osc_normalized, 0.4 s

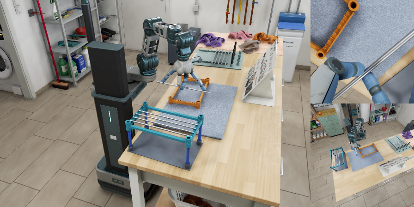R -183 -477 1076, 0 0 -100, -100 8 0, 2, tips 0 -8 156, 117 0 143, 0 13 156, -117 0 143. Base. Camera -1421 -862 1812, 76 34 -55, 38 -92 -4

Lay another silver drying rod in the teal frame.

[0.000, 0.000, 0.000, 0.000, 0.000, 0.000, 1.00, 0.000, 0.000, 0.000, 0.000, 0.000, 0.000, 0.000, -0.007, -0.006, 0.000, 0.000, 0.000, -0.681, -0.007, 0.032]
